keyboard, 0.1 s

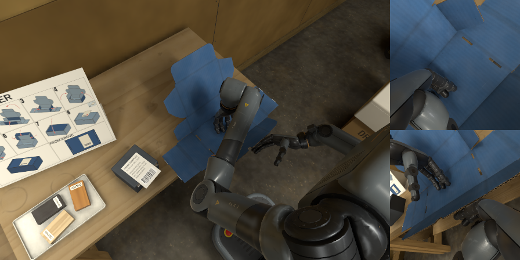R 314 863 360, -72 24 -65, -50 47 73, 96, tips 16 -13 122, 29 106 123, 6 107 124, -18 107 121. L 192 840 444, 34 75 -57, 39 -67 -64, 96, tips 17 13 122, 29 -103 125, 6 -103 125, -18 -106 121. Base. Camera 1694, 5 88 47, 100 -5 0

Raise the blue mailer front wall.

R> a4 r10 w5 i2 q2 l3 L> index 0 -1 0
